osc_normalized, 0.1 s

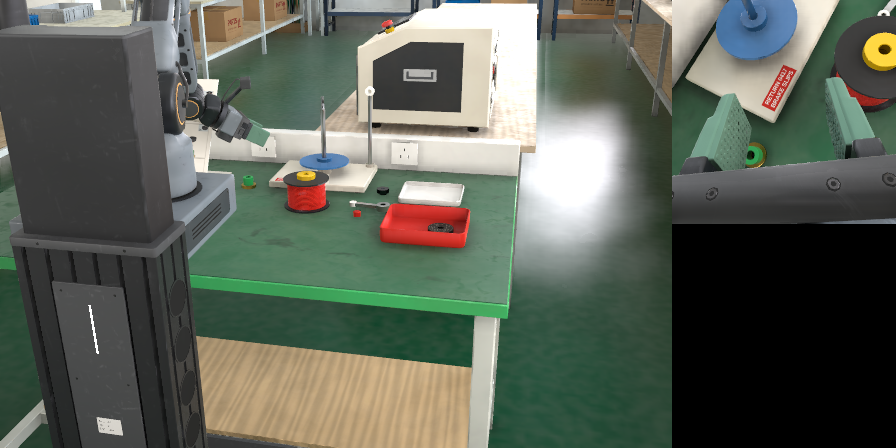R 508 -43 158, 47 -71 -53, -84 -55 -1, 60. Base. Camera -1170 -646 651, 90 22 -38, 23 -97 -2

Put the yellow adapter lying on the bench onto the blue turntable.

[-0.089, 0.118, -0.011, 0.000, 0.000, 0.000, -0.27, 0.000, 0.000, 0.000]
